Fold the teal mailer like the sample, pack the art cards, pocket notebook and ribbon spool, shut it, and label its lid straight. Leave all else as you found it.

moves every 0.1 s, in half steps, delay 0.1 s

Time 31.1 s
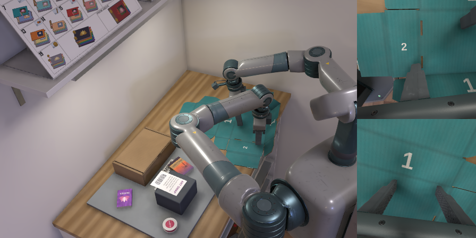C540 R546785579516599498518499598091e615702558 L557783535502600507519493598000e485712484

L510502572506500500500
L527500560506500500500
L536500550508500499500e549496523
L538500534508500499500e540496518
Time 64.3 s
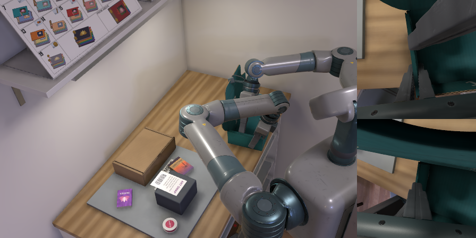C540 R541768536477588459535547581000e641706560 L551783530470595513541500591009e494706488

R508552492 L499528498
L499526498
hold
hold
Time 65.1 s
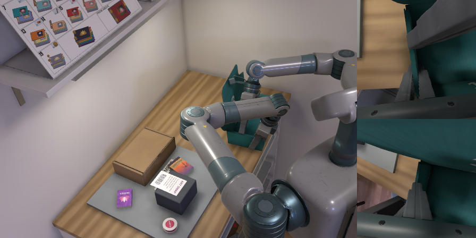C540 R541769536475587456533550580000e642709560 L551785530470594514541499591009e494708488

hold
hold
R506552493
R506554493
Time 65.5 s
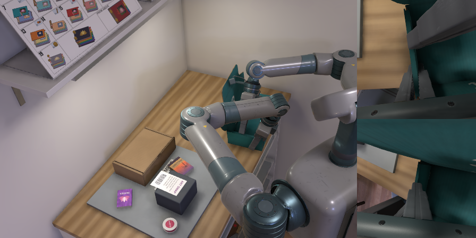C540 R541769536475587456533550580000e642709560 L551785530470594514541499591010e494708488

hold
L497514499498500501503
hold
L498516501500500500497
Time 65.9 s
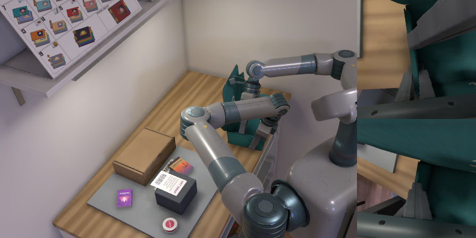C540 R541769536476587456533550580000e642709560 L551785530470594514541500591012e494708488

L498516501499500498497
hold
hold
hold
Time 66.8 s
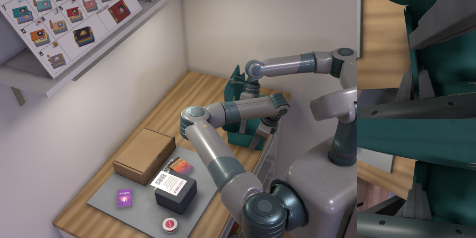C540 R542769537479589461539545580000e641707560 L551785530470594514541500591010e495708488

R575442592521526483500 L464504496500512500500e463490485
R587466600519526483500 L426504499500522500500
R587486609519526483500 L393504499499530498500
R571496611519526483500e534478494 L379504501499534498500
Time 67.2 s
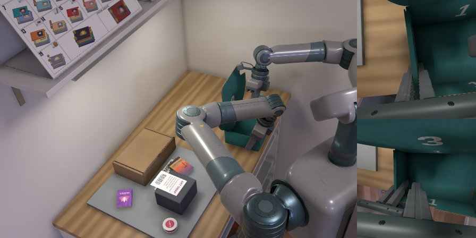C540 R554760552482595474554532578000e649697559 L546785530471594516547500588010e491707487

R519508603518524482500e481482501 L376504500500536500500
R472522590518524482500e431486507 L377504502500536500500
R472536588520524481500 L378504503500536500500
R504548592521526483500 L377504506500536500500
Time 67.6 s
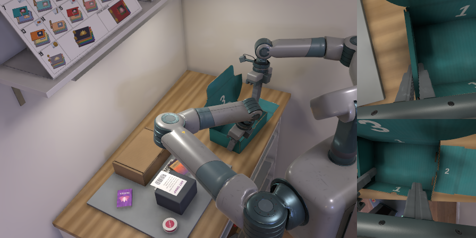C540 R557762568489598485567519572000e649694559 L526785531475595521564499577010e473704476

R549550597521526483500 L380504509500536500500
R581550594520524485500 L389504510501534502500
R595548592514520488500e538514497 L420504505501524502500
R596554585510512492500 L451504503
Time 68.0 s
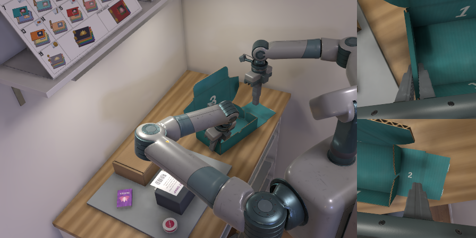C540 R564769584496600496577505564000e646695559 L508785532480595525578500563010e459703464

R582572572507508495500
R564590554
R539584531
R515564511
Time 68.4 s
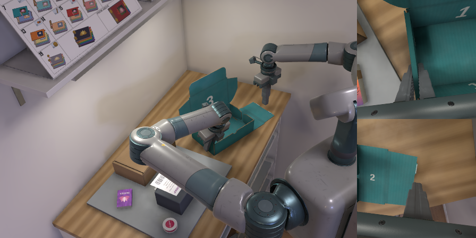C540 R577781595499600499580501560000e653700559 L504785533481594527580499560010e455703460

R497536497
R486516488
R477506481
R471502477e476498504
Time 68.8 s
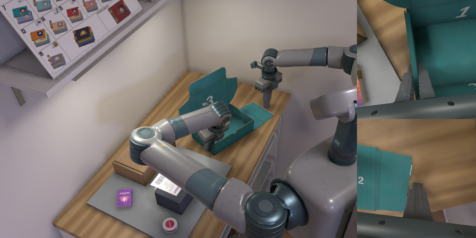C540 R578787596500600501580500560000e654704559 L504785533481594527580500560010e455703460

R471488477
R477474481
R480454483 L502504499500500500500
R475440478
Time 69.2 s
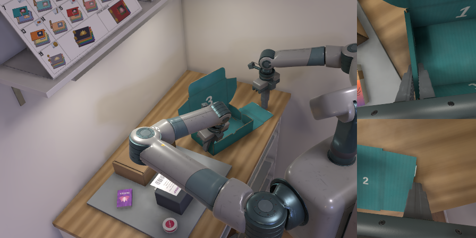C540 R575785594501600501580499560000e652702559 L503785532480594526580500560010e454703459

R463436470 L507504501
R453436461
R441444451
R428460443e451478503
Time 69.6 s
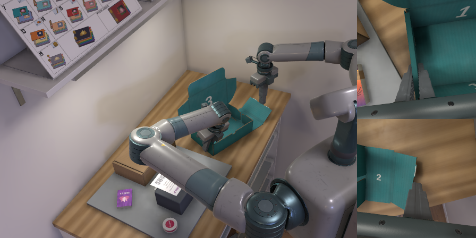C540 R571775591500600501580499560000e650698559 L503785532480594526580501560010e454703459

R422484437e445490503
R427508440e445498503
R447518455
hold
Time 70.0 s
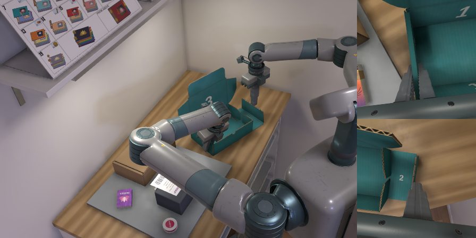C540 R560770582499600501580500560000e643694559 L503785532480594526580500560010e455703460

hold
hold
R498498494
hold
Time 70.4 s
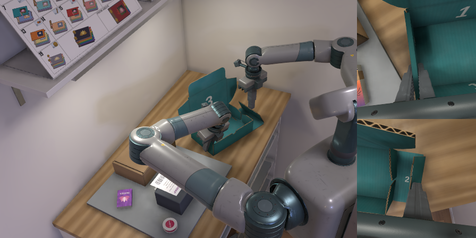C540 R558773581499600500580500560000e640695560 L503785532480594526580500560010e455703460

R504496500
R535482522497500503500
R571472546493500509500
R600486567490502513500
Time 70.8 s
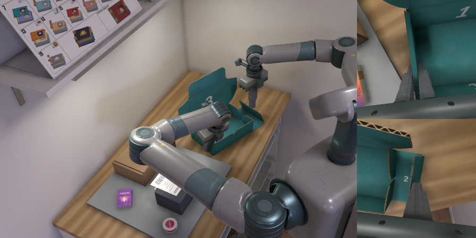C540 R560771582499600500580501560000e641695559 L503785532480594526580500560010e455703460

R606516573490502513500
R582566557490502513500e564546493
R549600534490502513500e538560497
R510588502487502516500e521554498
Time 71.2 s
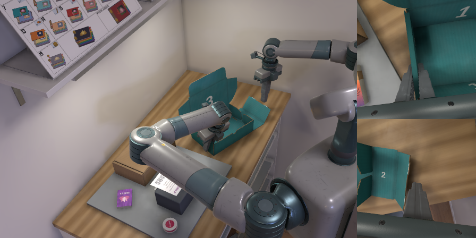C540 R575775593491599494580511559000e655699558 L504785533480594526580500560010e455703460

R479552476487500521500
R452510453484500524500
R440482439481500527514
R452460448481500527500
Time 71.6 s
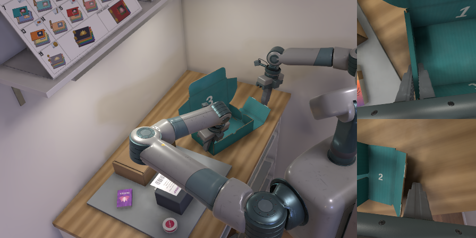C540 R572784589480597486578524557000e659706558 L504785533480594526580500560010e455703460

R474446463482500525540
R477436466488500518538
R464438456492500512522e498482501 Le503506503
R442448440
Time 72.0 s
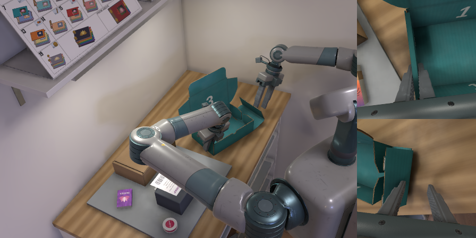C540 R567776583468592478574539554063e662708557 L504785533480594526580500559010e455703460

R425464430
R417482420
R416494418
R426506427514500496500e447488509
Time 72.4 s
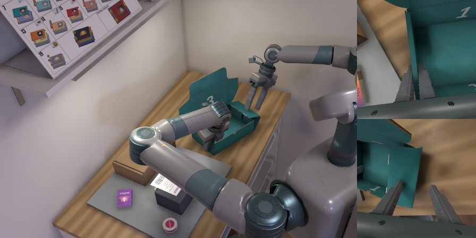C540 R555771573467591477574541554064e658705558 L504785533481594526581500559010e455703460

R442514440529500492488e447474507
R465524458546502485500
R483534475556506479493 L502504499500498500514
R498540490558508478500 L502502499
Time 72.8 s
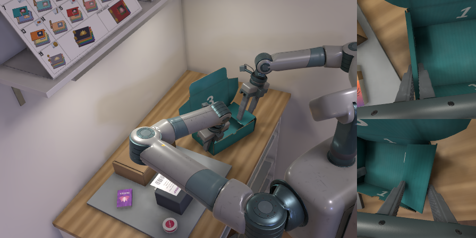C540 R547773564472596492576527559048e651701559 L504785533481594526580500559010e455703460

R504542500556510479490 L506496498
R511538511544508490500 L511466491e503474503
R513534510530504498484 L518430482
R517524510517502504500 L523396473
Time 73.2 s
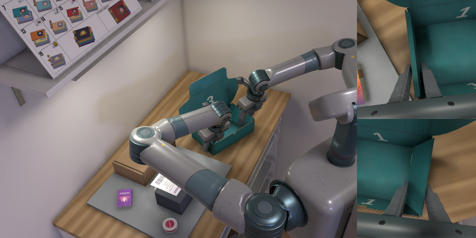C540 R547780564482596521581502559029e642697559 L504783532481595526580500560024e455702460

R516518506508500503490 L525388466
R513516505503500501490 L518416475
R507512501499500498491 L509452485
hold
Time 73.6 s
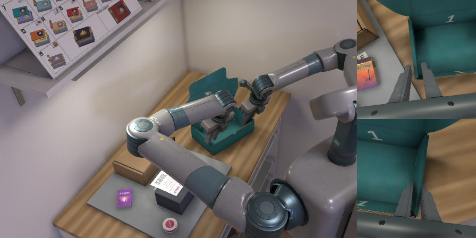C540 R549781565479594527581501559014e644698560 L508767528480594527580500560024e455692458

hold
R504508498499500498496
R504506498499500498496
hold
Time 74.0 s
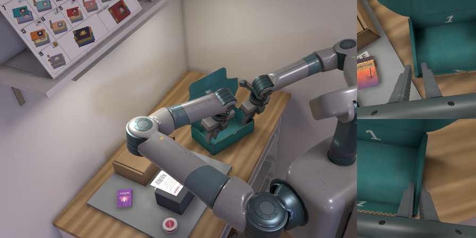C540 R549782565480594527581500559012e644698560 L508766527480594526580500560024e455691458

hold
hold
R501506497
L501496497
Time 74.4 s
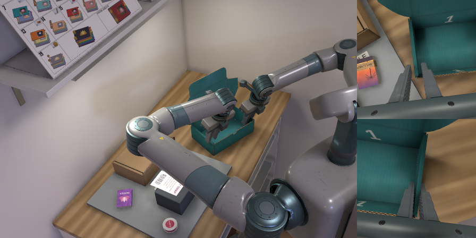C540 R549782565480594527581500559011e644698560 L508766527480594526580500560024e455691458

L502496495
hold
hold
hold
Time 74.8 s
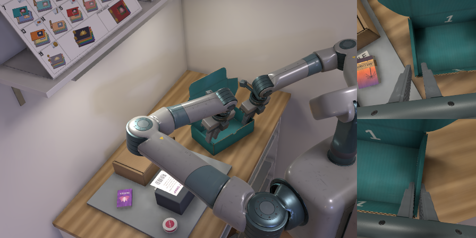C540 R549782565480594527581500559011e644698560 L508766527480594526580500560024e455691458

L499498498
hold
L501496502
R501506497 L512480519500500496500
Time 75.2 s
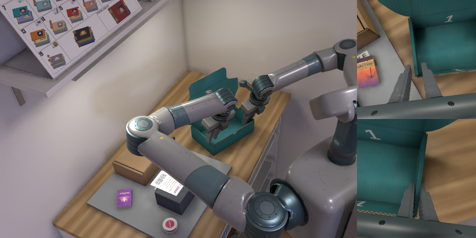C540 R549782565480594527581500559010e644698560 L508766527480594526580500560024e455691458

R504504498 L526464541501502491500
L541462572501504482500e528498530
R504504498498500501500 L550474594502506473500e529512533
L559484610503506466500e534528540
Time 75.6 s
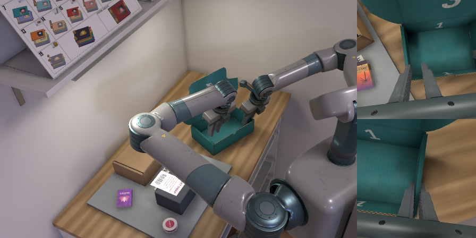C540 R549782565480594527581500559010e644698560 L512761534486595526581495559024e457690461

L560490618504506464476e537538543
R501504497 L565490620506508463500
L571494618506508463500
L581498609506508463500
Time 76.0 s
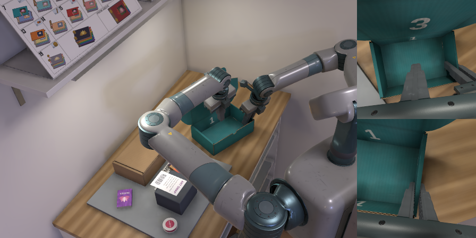C540 R549782565480594527581501559010e645698559 L522760553506596528580479556000e463694468

L592506600505506461500
L595524586505506461500
L589542573506506463500e555580538
R501506497 L564552549505504472500e539568525
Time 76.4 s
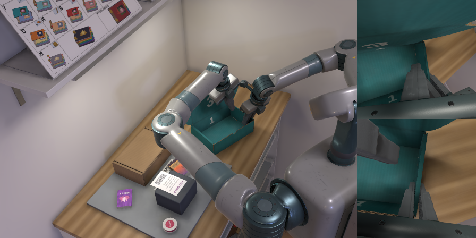C540 R549782565480594527581501559009e644698559 L536762569527592529576461552000e473703476

R501510497 L538552523
R501520497 L519554503
R501526497 L510556494
R501526497 L507554491
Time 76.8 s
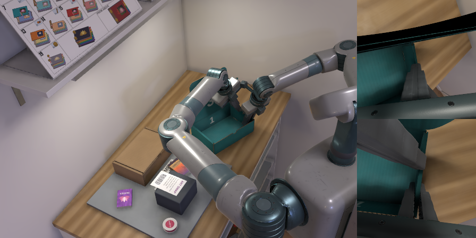C540 R549783565480594527581500559009e644699560 L542768574536588530572453551000e477712479

R499522498
hold
hold
R500510500 L499504487
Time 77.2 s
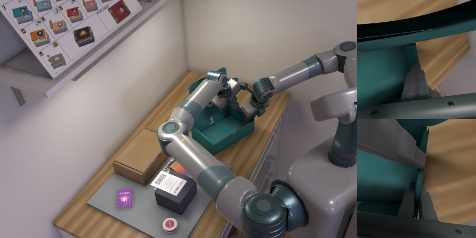C540 R550785565480594527581500559010e644700560 L542769574537587533571451550000e476714478

R502504499 L486464478
R504504498 L467440451492502508500e464452476
R504504498499500498515 L444420428495500509500e440438460
R504502498 L428432400490500513500
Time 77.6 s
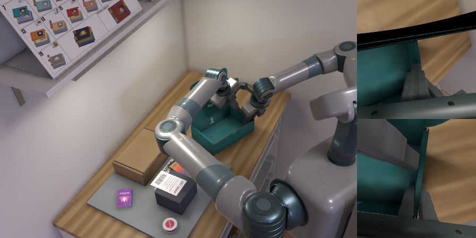C540 R550785565480594527581501559010e645700560 L540765570536588530572453551000e474712477

R502494495 L421458384485500517500
R508466488 L414476378481500521500
R515430479e516456496 L409484376480500524500
R523398471 L403488378480500524500
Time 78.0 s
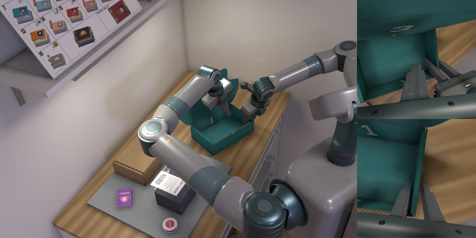C540 R550783565480594527581500559025e645700560 L527758553527593524576464554000e462703468

R528384469498500501500 L396492381480500524540e446464438
R537398489490498502500 L390498388480500524540e451470440
R547418515480496504500 L385502392477500523540e456470441
R559434536472494505500 L382504395477500523540
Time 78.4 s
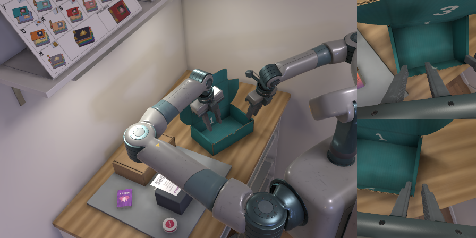C540 R555766561480595524581502559025e651690558 L511757535515598514580480557054e453697457

R562440545467494505516 L383504397477498523529
R563440547466494506500 L385502396481496521500
R560442544468494507500 L385502396485490517500
R544458532476496506500 L386502398491482510500e446496403
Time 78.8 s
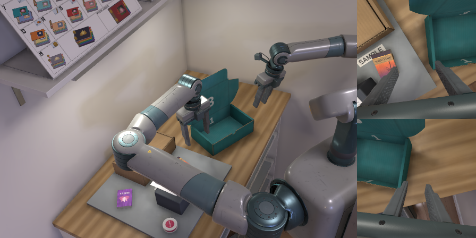C540 R565757569476597507578515560041e664689555 L493757519503600503580495559087e445693446

L393502406493478505500e449498400
L423502430496482502500
L457502459
L484500483
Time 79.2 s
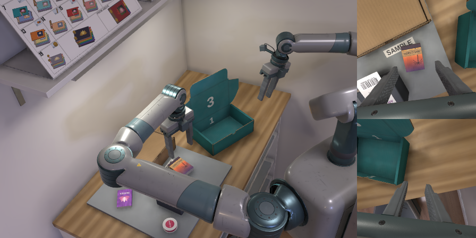C540 R569753572474597498577522560041e670690554 L477758505500600501574499567087e437693431

L496498495
hold
hold
hold
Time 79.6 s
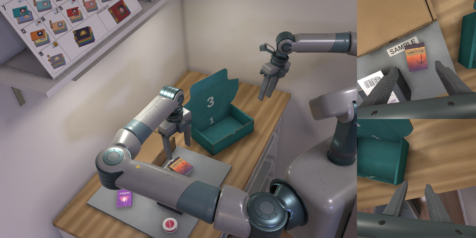C540 R569753572474597498577521560041e669690554 L476758505500600500573500568087e437693429

hold
hold
R500498496
hold
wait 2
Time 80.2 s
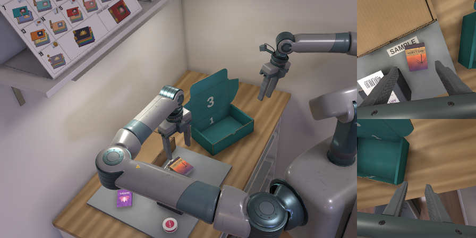C540 R569753572474597498577521560041e669690554 L476758505500600500573500568087e437693429

hold
L501544497
L501588497500498500500
L501624497
